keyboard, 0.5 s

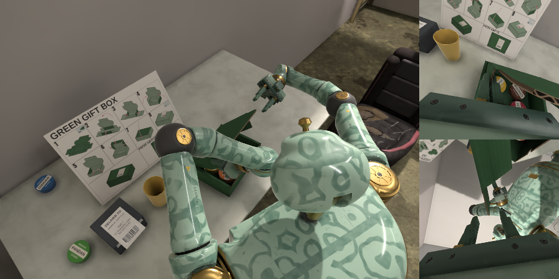R 184 667 694, -56 0 -83, 64 64 -43, 45. L 11 751 493, -67 61 42, 50 -5 86, 3. Base. Camera 1835, -1 79 62, 100 1 0

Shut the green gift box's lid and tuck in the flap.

R> a10 r1 s14 k1 l1 L> x3
